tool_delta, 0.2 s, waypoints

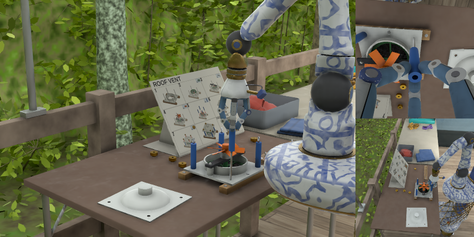R 168 458 1526, -4 100 1, -93 -3 -38, 14, tips 0 -15 146, 13 7 147, -13 7 147. Base. Camera 665, 0 27 96, 100 0 0

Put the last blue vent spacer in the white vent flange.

R500500507500500500486t500504499i494498498m506497497 B500500500
